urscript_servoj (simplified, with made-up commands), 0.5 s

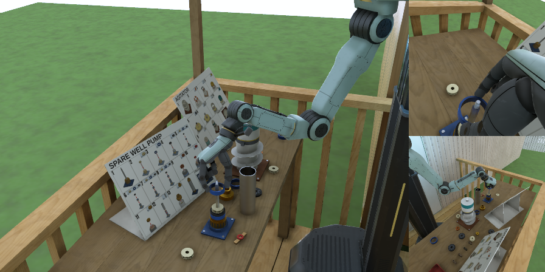R joints -39 25 94 13 -79 19, 538 485 187, -20 33 -92, 86 50 -1, 30, tips 19 22 148, 19 88 150, 8 54 76, -13 52 68. Torso joints 695. Base. Camera 261 1517 994, 25 -83 -50, -96 -26 -4
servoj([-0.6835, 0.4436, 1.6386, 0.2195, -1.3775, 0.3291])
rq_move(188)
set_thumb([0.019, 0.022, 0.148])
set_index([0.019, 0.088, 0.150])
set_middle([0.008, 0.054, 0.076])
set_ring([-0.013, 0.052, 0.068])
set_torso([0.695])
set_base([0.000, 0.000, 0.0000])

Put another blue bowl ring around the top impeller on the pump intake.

servoj([-0.6801, 0.3873, 1.5349, 0.2324, -1.2140, 0.2915])
rq_move(222)
set_thumb([0.020, 0.034, 0.147])
set_index([0.021, 0.076, 0.148])
set_ring([-0.013, 0.051, 0.068])
